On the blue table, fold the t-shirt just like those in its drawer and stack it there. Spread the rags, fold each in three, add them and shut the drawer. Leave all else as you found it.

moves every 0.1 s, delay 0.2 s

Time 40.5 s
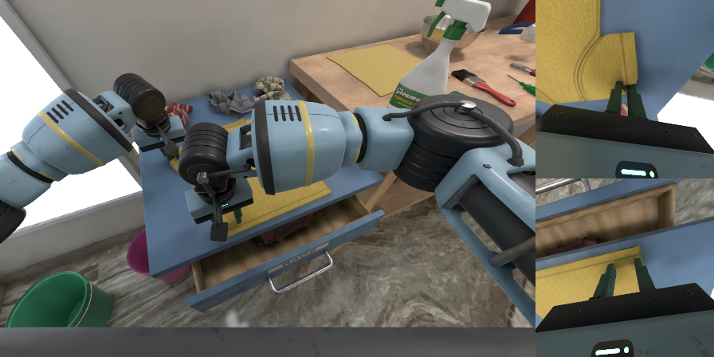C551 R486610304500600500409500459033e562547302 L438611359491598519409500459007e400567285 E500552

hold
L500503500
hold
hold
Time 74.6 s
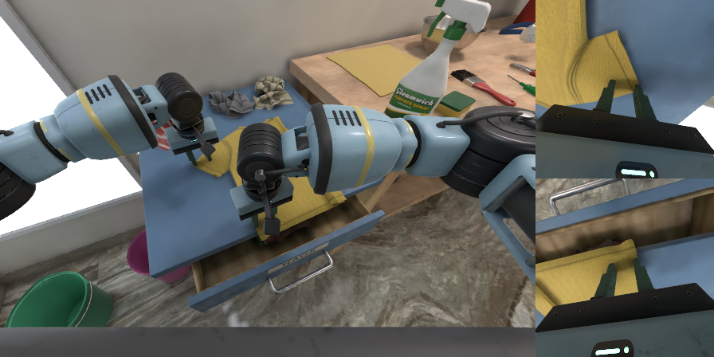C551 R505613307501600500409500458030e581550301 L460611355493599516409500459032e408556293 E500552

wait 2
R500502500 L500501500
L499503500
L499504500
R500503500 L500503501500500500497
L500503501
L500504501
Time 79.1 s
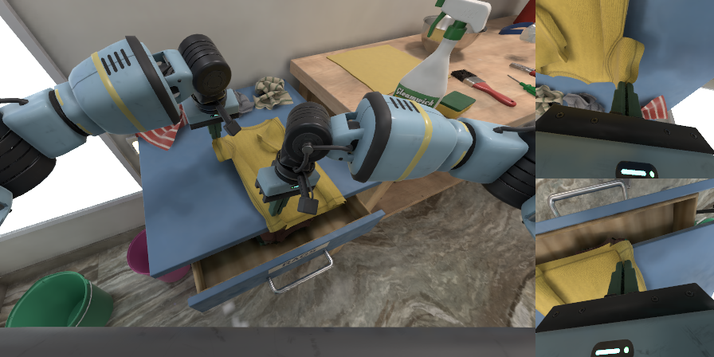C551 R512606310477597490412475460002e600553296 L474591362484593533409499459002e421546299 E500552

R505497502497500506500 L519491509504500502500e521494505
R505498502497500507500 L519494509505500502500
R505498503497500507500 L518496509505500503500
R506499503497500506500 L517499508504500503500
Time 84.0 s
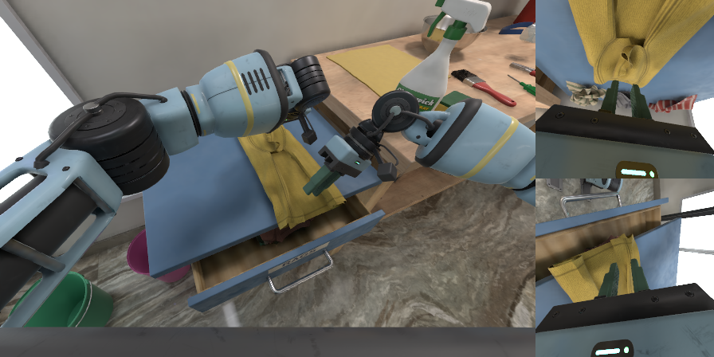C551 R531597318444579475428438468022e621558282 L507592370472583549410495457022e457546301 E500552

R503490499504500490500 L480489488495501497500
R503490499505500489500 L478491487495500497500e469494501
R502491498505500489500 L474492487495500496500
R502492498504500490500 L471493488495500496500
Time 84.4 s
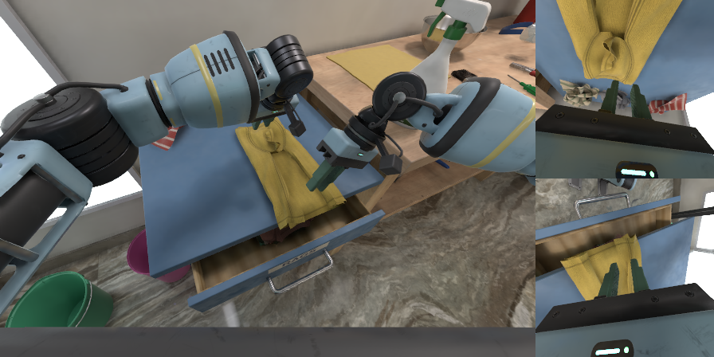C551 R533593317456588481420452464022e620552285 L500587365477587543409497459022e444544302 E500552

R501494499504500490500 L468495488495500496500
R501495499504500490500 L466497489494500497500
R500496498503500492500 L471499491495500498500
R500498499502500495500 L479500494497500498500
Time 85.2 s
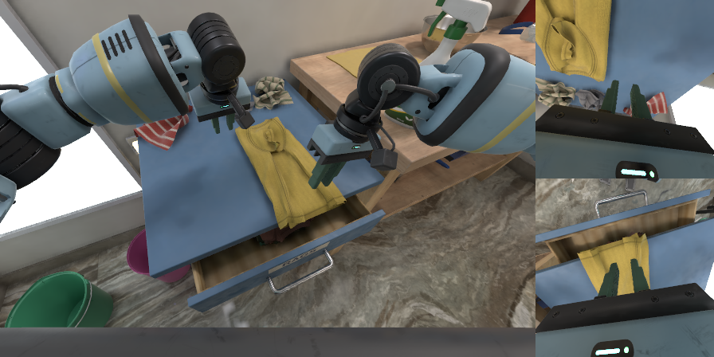C551 R534589316476597489412474461022e615545289 L479584357485593534409500459022e422544299 E500552

hold
R501499498500501500500 L500500499500504500500e496495499
R503498495500502499500 L501501498500508500497e493497498
R504497492500503498500 L501501497501512500500
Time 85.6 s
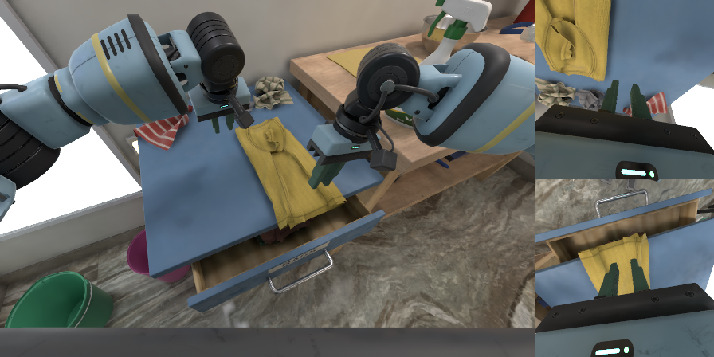C551 R534589315477597490411475461022e615545288 L479584357485593534408500461022e422544299 E500552

R504497490500504498500 L501502496500515500500
R504496489501504498500e506492496 L501502496500517499500
R505495490501504497500 L501502496501517499497
R505496489500504497500 L502501496501517499500
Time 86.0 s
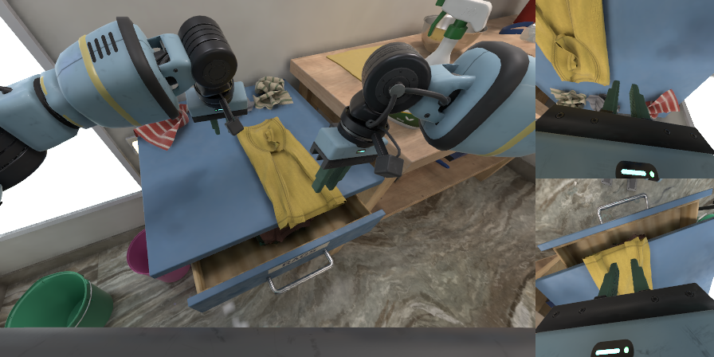C551 R535587312479598492409478466022e618543287 L480584356493593537402500481019e417544298 E500552

R505497489500504498500 L502502496500516500500
R505496490500504498500 L502502495500516500500
R505495490500504497500 L501502495500517499497
R504495489500503497500 L501501495501517499500
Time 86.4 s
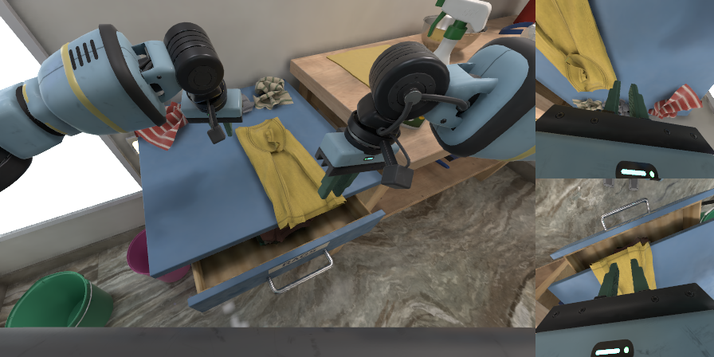C551 R537586308482598494406481470022e619542286 L480585354501593538400500502016e414546296 E500552

R505496489501504498500 L501501495501517500500
R505496489501504498500 L502502495500517500500e491499496
R505496489500504497500 L502502495500516499497
R505496490500504497500 L501501495500516499500
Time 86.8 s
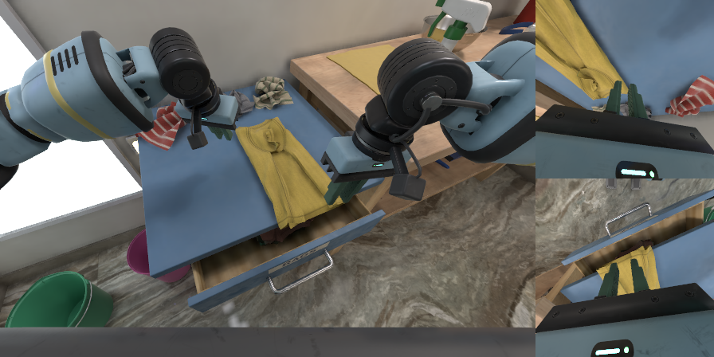C551 R540584302486599496404485476022e621539284 L481586352513592537405501531013e408547294 E500552

R505496490500504498500 L501501495501517499500
R505496489500504498500 L501502494501517499500
R505496489500504497500 L502502494500516500500
R505496489501504497500 L501501495500516500500
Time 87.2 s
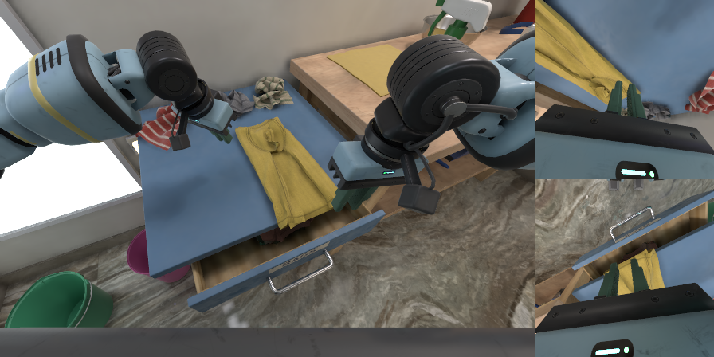C551 R542582298489599497402489482022e622538283 L482587349522592533415501553010e404548292 E500552

R505496489501504498500 L501502494500517499503
R505496489500504498500 L501502494501517499500
R504496490500504497500 L501502494501516500496
R504496490500504497500 L501501494500516500500
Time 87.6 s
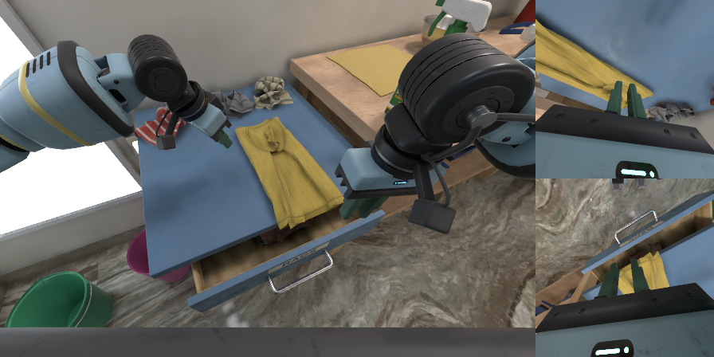C551 R544580294492600498401492487022e623536283 L482587347529591528429502570013e402549291 E500552

R505496489500504498500 L501501494500517499500e497499498
R505496489500504498500 L501502494501517499500
R505496489501504497500 L501502494501517500495
R505496489501504497500 L500502494500516500500
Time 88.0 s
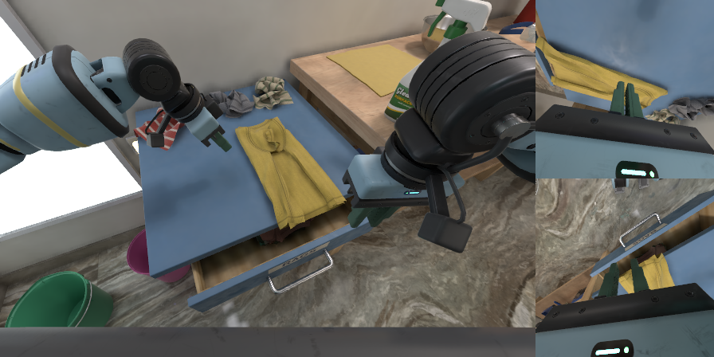C551 R546579289496600499400496494022e624534282 L482588344536591520449501586004e401550290 E500552

R505495490500504498500e502492498 L500501494500516499500
R504496492500503498500e501493498 L500501495500513499500
R502498494500502499500e500496499 L500501497500509500500
Re500497499
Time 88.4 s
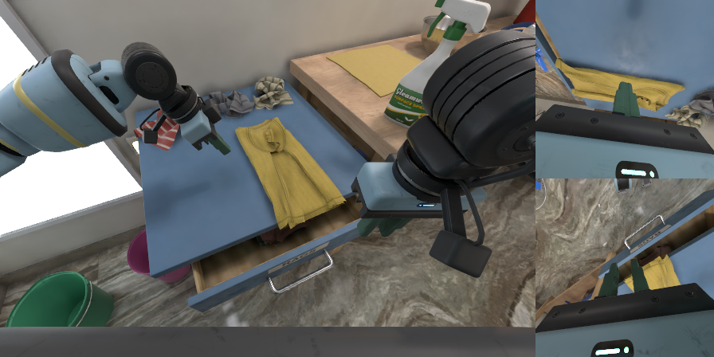C551 R548577285499600500400499500022e624532281 L483589342540591512471501596000e400552289 E500552

hold
hold
hold
B501498501
B506493506
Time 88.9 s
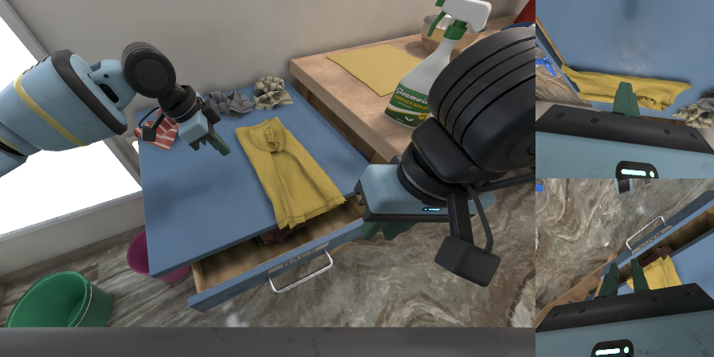C551 R548576284500600500400500501022e625530281 L483589341541591509476501597000e400552289 E500552

R501500500 L501500500 B512486512
L502501501500500500500 B519479519
B524474524
B528470527
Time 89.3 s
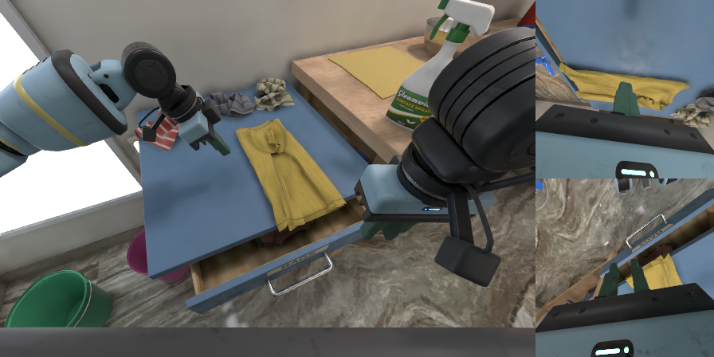C551 R548576284500600500400500501022e625530281 L483589341541591510476501597000e401552290 E500552

B529468528
B529468529
B528469528
B525472525
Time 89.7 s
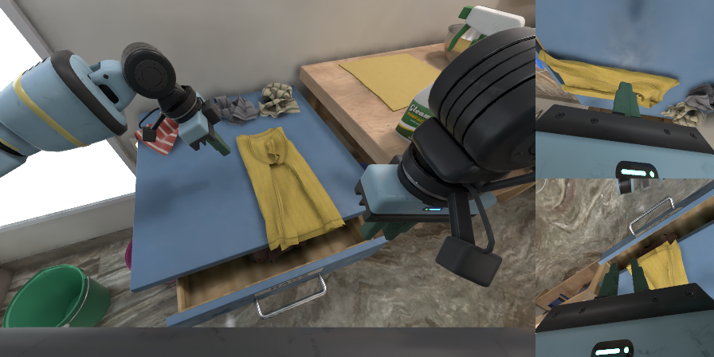C551 R548576284500600500400500501022e625530281 L483589341541591510476501597000e400552289 E500552

B521477520
B515483515
B509490509
hold
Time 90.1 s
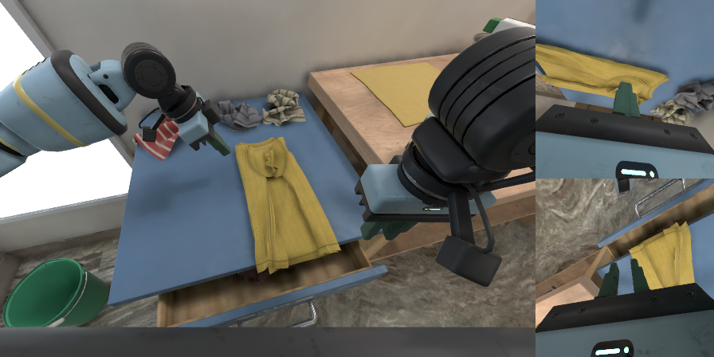C551 R548576283500600500400500501022e625530281 L483589341541591509476501597000e400552289 E500552

hold
hold
hold
hold
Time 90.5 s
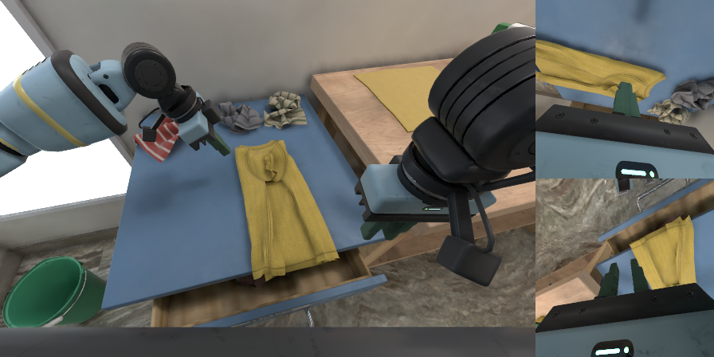C551 R548576284500600500400500501022e625530281 L483589341541591510476501597000e400552289 E500552

hold
hold
L505506501500500502500
L511512502499500504500
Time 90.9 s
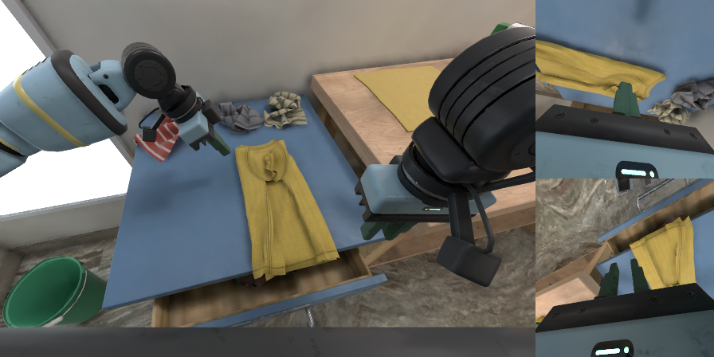C551 R548576284500600500400500501022e624530281 L483589341541591509476501597000e400552289 E500552

L516517503498500506500
L518520504498500508500
L518520505499500509500
L517518504499500509500
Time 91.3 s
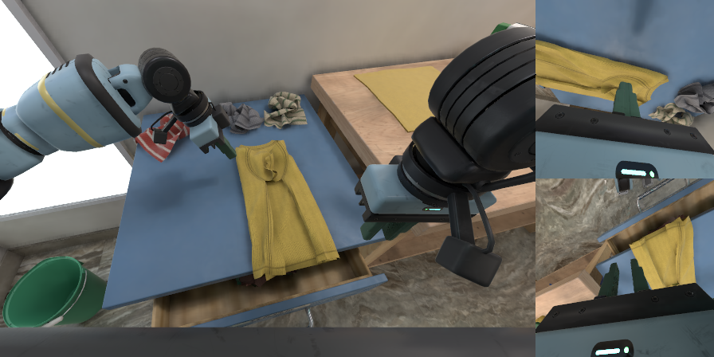C551 R548576284500600500400500501022e625530281 L488594342535593508476501597000e409553293 E500552

L515515503499500508500
L514513503498500507500
L513511503
L513509503
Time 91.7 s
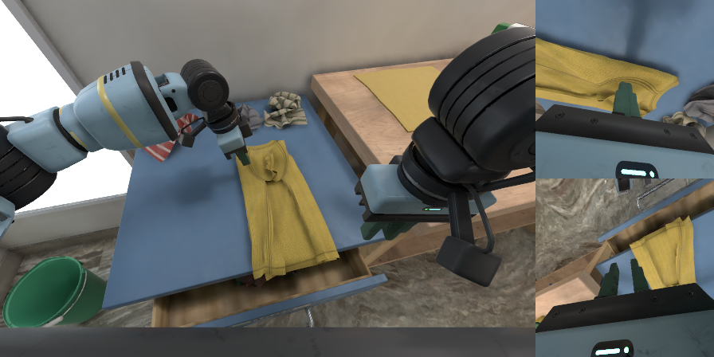C551 R548576284500600500400500501022e625530281 L494601344524597506476500597000e417553297 E500552

L511508503
L511506503
L510504503
L511502502
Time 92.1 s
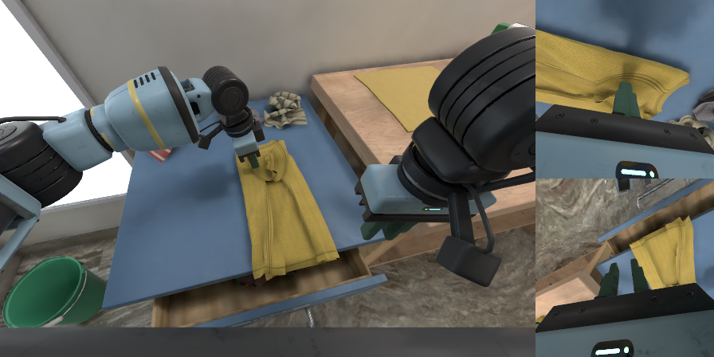C551 R548576284500600500400500501022e625530281 L500606345521598505476501597000e426555299 E500552

L511501503
L511500503
L511500503e511495503
L511500502e510496502
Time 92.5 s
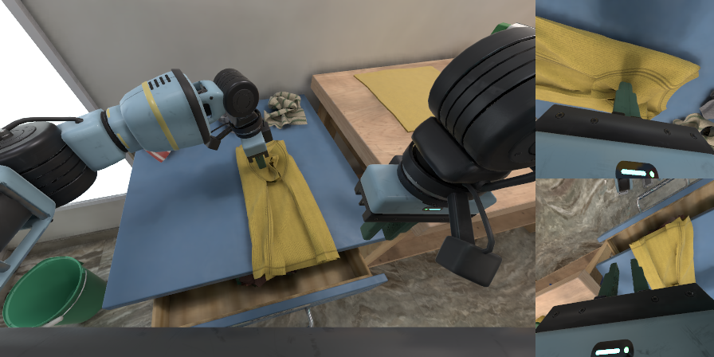C551 R548576284500600500400500501022e625530281 L505606346521598505476500597000e431555300 E500552

L511500503
L511500502
L511500503
L512500503501500499500
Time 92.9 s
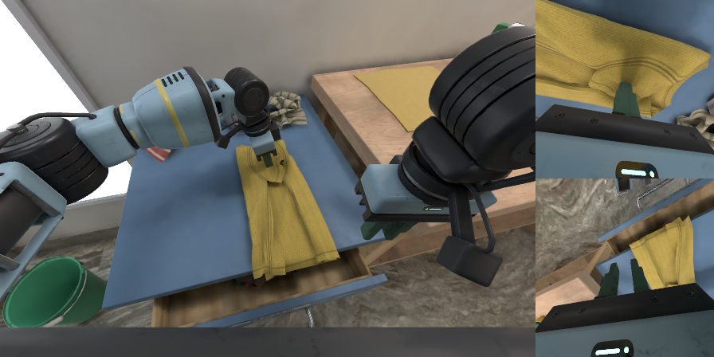C551 R548576284500600500400500501022e625530281 L509606347521598505476500597000e434554301 E500552

L513499503501500498500
L513499503501500498500
L513499503501500497500
L512499503501500497500
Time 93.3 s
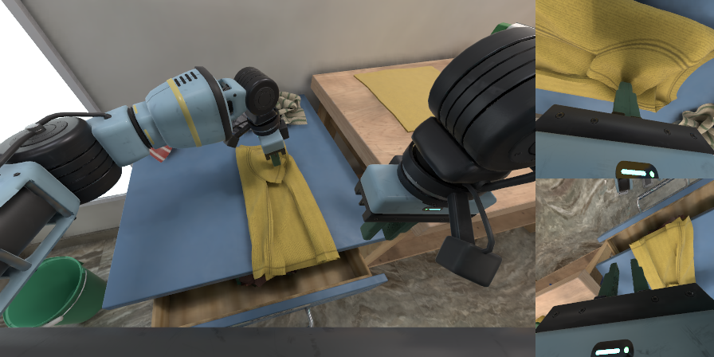C551 R548576284500600500400500501022e625530281 L515606349522597505476500597000e440554301 E500552

L510498503501500497500
L507495503
L503488505500500498500
L501480507500500497500
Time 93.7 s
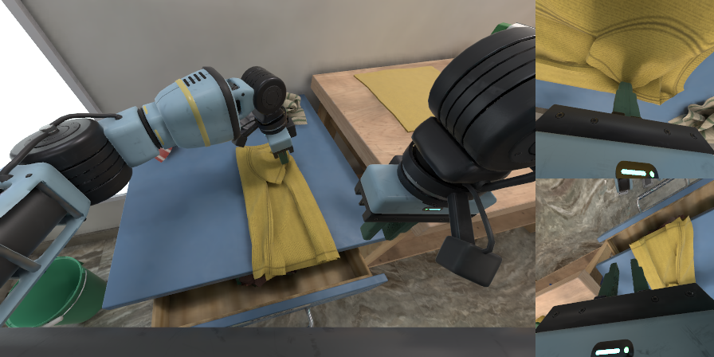C551 R548576284500600500400500501022e625530281 L519606350526596507476500597000e443555301 E500552

L498478509
L495480511501500499510
L491487513501500500509
L485496515500500501515
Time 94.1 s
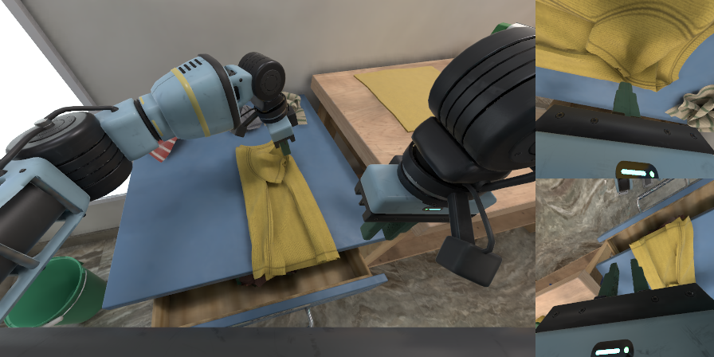C551 R548576284500600500400500501022e625530281 L519598353529595507476500597000e443551302 E500552

L479500517499500502500
L474500518499500503508e497493500
L474500516499500503500
L475500515500500503500
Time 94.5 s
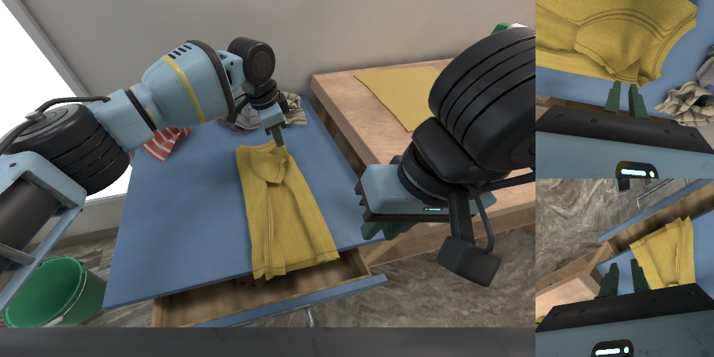C551 R548576284500600500400500501022e625530281 L512595360527596506476500597022e443549302 E500552

L481503511500500502500
L486506509
L490512507
L492516505500500501503
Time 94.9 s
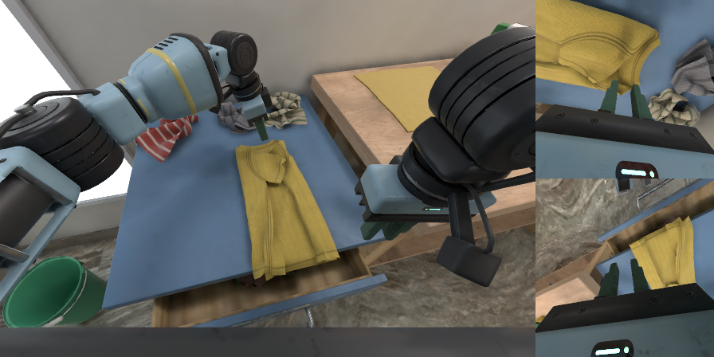C551 R548576284500600500400500501022e625530281 L503596365524597506476500597023e442548302 E500552

L495515503
L498511501
L499506500
hold
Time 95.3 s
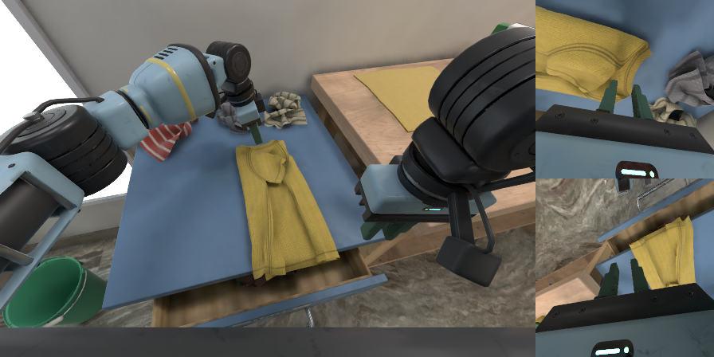C551 R548576284500600500400500501022e625530281 L500601367523597506476500597026e442551302 E500552

hold
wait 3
L500503500
L501506500
L501510500
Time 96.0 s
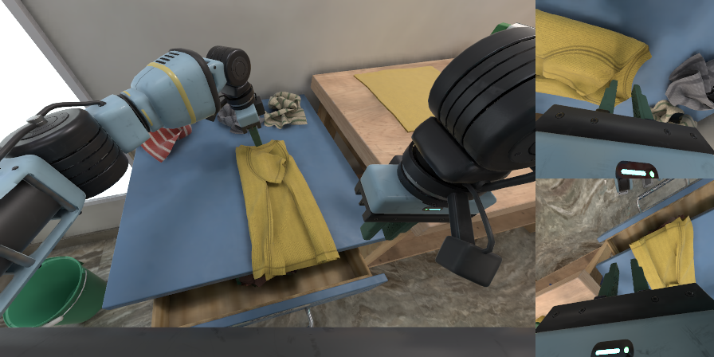C551 R548576284500600500400500501022e625530281 L500603367523597506476500597026e442551302 E500552

L501511500
L501512499
L502511499
L502509500
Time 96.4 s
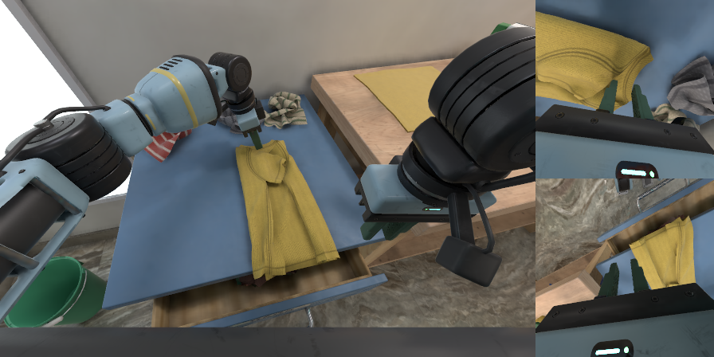C551 R548576284500600500400500501022e625530281 L500606367523597506476500597026e443553301 E500552

L501506500
L500503500
L500501500
hold
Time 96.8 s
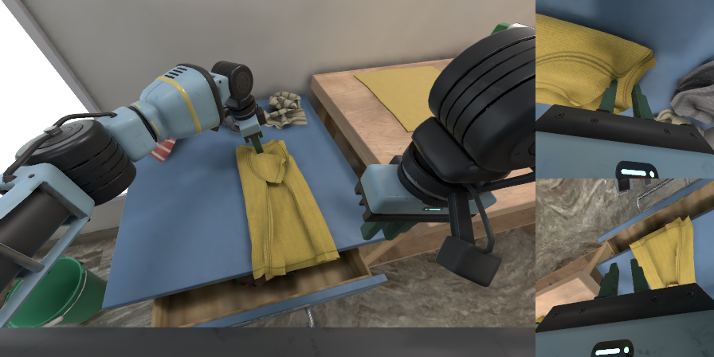C551 R548576284500600500400500501022e625530281 L501611367523597506476500597026e443555301 E500552

hold
hold
L500502500
L501503500
L501504500500500500497
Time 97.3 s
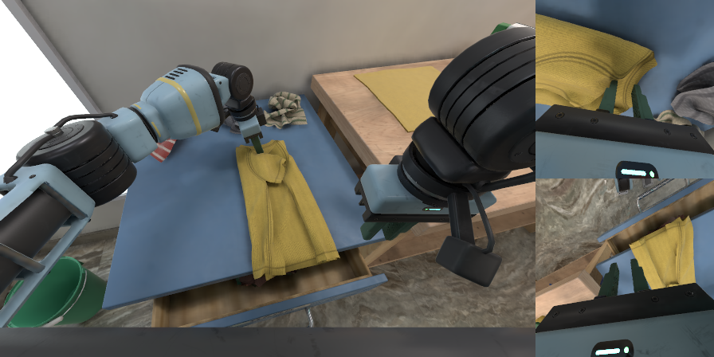C551 R548576284500600500400500501022e625530281 L501611367523597506476500597026e443556301 E500552

L501504500
L500505500
hold
L500504500
hold
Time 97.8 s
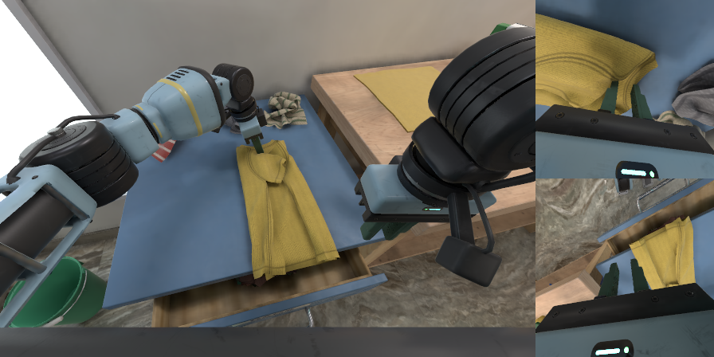C551 R548576284500600500400500501022e625530281 L501611367523597506476500597023e444556301 E500552

L500504500500500500503
L500504500500500500495
L501505499
L500504498500500500494
L500504498
L500505498500500500497
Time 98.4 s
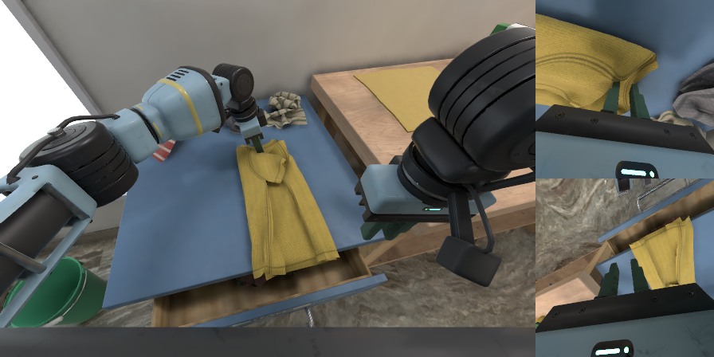C551 R548576284500600500400500501022e625530281 L501611367523597506477500597018e444556301 E500552

L501505497
L501504497500500500495
L500504496500500500495
L499505497
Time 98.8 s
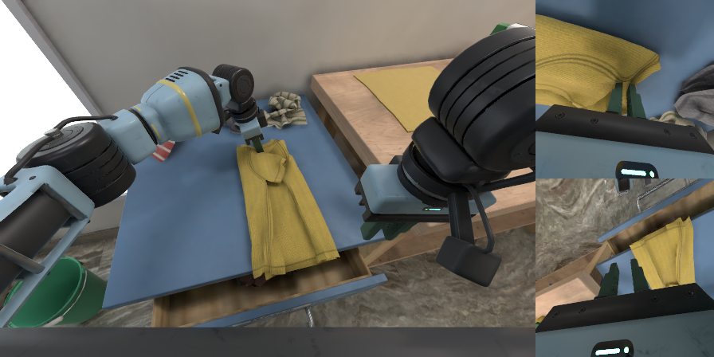C551 R548576284500600500400500501022e625530281 L501611366524597506477500597009e443556301 E500552

hold
hold
hold
hold
